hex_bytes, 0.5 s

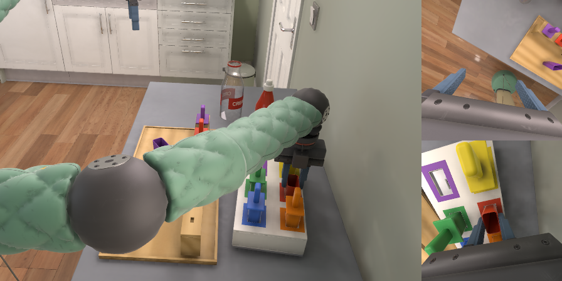R 224 596 712, 0 100 0, 99 0 -13, 30. L -229 359 1199, 0 100 0, 25 0 -97, 110. Camera 690, 2 56 83, 100 -4 0

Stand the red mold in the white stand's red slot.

802809813800800800983806800804800800800000
